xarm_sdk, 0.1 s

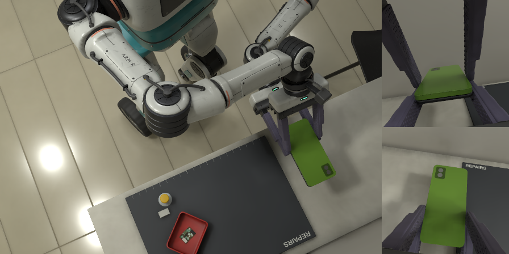R 558 -22 140, 52 -18 -83, -32 -95 0, 75. L 566 -25 110, 95 -32 -1, -32 -95 0, 76. Camera 553 -395 1218, -18 17 -97, 68 73 0
right.set_servo_cartesian([558.3, -22.4, 140.1, -179.7, -33.5, -19.1])
right.set_gripper_position(498)
left.set_servo_cartesian([566.0, -25.3, 109.5, -164.4, -89.4, -34.2])
left.set_gripper_position(502)

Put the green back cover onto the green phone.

right.set_servo_cartesian([558.3, -22.3, 139.6, -180.0, -33.4, -18.9])
right.set_gripper_position(402)
left.set_servo_cartesian([566.2, -25.2, 110.5, -156.7, -89.6, -41.9])
left.set_gripper_position(398)
